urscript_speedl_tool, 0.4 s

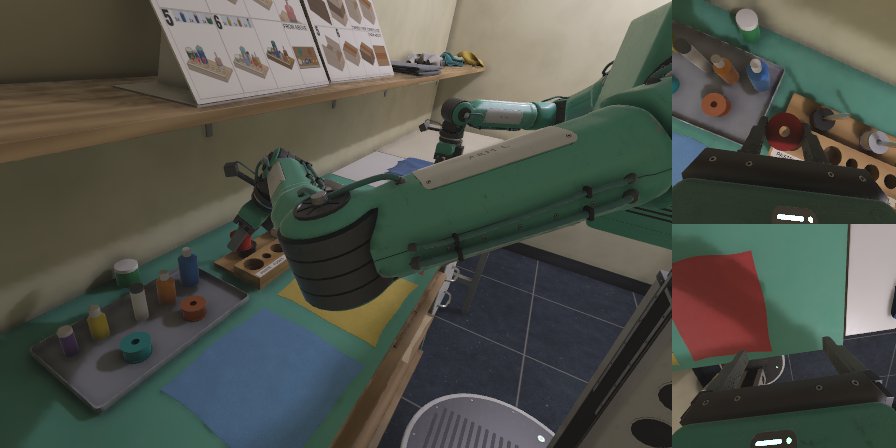R 369 384 1067, 0 100 0, 50 0 87, 110. L -169 433 688, -47 87 14, 29 0 96, 47. Base. Camera 546, 5 48 88, 99 -10 0

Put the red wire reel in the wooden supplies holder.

speedl(in_tool([0.000, 0.000, 0.000, 0.00, 0.00, 0.00]), a=5) # right
rq_move(0) # right
speedl(in_tool([0.030, 0.094, -0.049, -0.17, 0.00, 0.33]), a=5) # left
rq_move(169) # left
set_base([0.000, 0.000, 0.000])
